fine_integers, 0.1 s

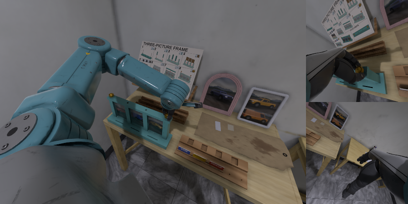R 396 -334 283, 0 0 -100, 100 0 0, 96, tips 15 -12 123, 21 106 124, 4 106 125. L 427 333 195, 0 0 -100, -54 -84 0, 21, tips 16 -29 124, 21 -65 125, 4 -64 125. Base. Head 51 39. Camera 119 66 603, 49 60 -63, 77 -64 0
39572,-33409,28284,-22195,-22212,-2,9600,1509,-1203,12307,2118,10565,12424,409,10633,12532,42696,33299,19481,-30104,8908,16,2091,1609,-2868,12403,2068,-6518,12523,364,-6400,12463,0,0,0,8826,6876

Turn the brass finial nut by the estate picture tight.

39564,-33395,28324,-22208,-22219,6,9600,1500,-1198,12309,2123,10560,12426,403,10630,12534,42730,33300,19469,-27166,15891,69,591,1530,-3784,12127,2032,-5862,12340,373,-6165,12387,0,-3,0,8824,6876
